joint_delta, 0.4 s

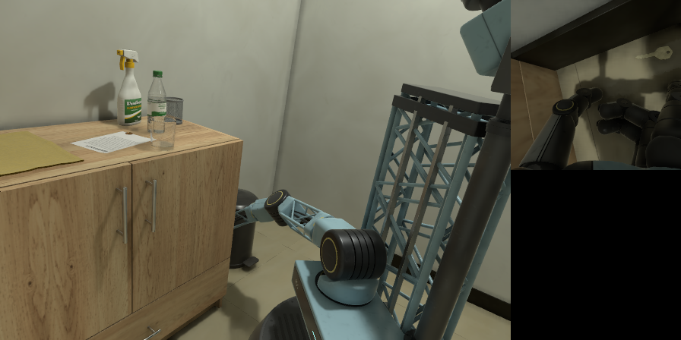R joints 84 99 48 50 -62 22 114, 529 -824 29, 42 -28 -86, -86 -43 -27, 0, tips 0 0 176, 30 122 160, 0 14 133, -30 14 133. Torso joints 8. Camera 470 762 1150, -15 -93 -34, -99 11 12

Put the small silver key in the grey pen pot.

R497499511489506507481500t500499500i500502498m500500499r500500501
